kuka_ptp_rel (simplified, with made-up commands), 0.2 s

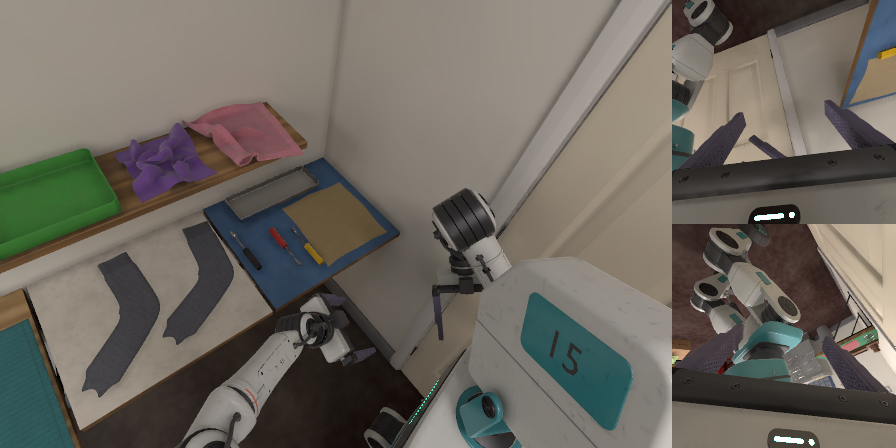R joints 136 -12 136 133 -152 -70 -3, 132 -295 132, -59 36 -72, -77 -51 38, 128. L joints 121 17 -125 109 -24 27 112, 355 -103 147, -15 -66 -74, 94 -33 10, 128. Torso joints 293. Base. Camera 210 297 1020, 34 -54 -77, -75 -65 12

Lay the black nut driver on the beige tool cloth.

L: PTP_REL {A1 -3.01, A2 -0.23, A3 1.40, A4 -3.42, A5 -11.44, A6 8.54, A7 1.61}
